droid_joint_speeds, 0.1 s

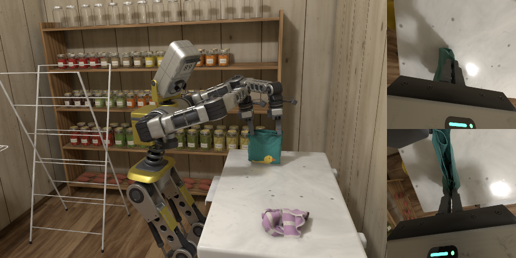R joints 107 -8 -89 76 -85 87 -104, 421 138 1024, 21 7 -97, 14 -99 -4, 5. L joints 111 31 -103 77 -76 84 53, 547 159 1027, 15 -6 -99, 14 -99 8, 5. Torso joints 369. Base. Camera 724 -1401 1535, -35 89 -30, 93 36 -4

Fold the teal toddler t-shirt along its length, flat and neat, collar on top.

[0.08, 0.22, 0.06, 0.13, 0.07, 0.13, -0.09, 1.00, 0.06, -0.32, 0.03, -0.26, 0.04, 0.15, 0.05, 0.94, 0.000, 0.000, 0.000, 0.00]
